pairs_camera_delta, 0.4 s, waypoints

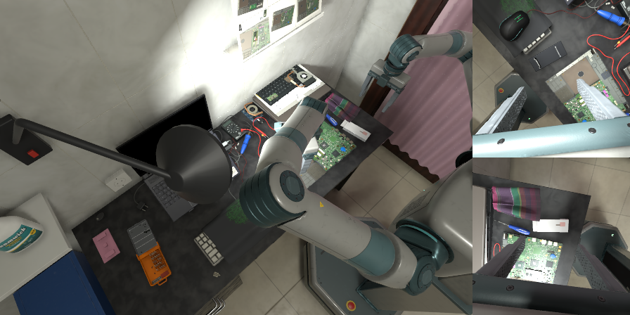R 559 -231 1112, 5 46 88, 66 65 -38, 100. L 219 -2 973, 5 47 88, -18 -86 48, 100. Base. Camera 1131, -5 -47 -88

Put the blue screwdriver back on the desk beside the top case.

R: position x=+1 y=+0 z=-3 rotation rx=-0.4 ry=+0.9 rz=+0.9 | L: position x=-1 y=+0 z=+0 rotation rx=+0.3 ry=-0.1 rz=+0.0 | base forward=+0 left=+0 turn_left=+0.0
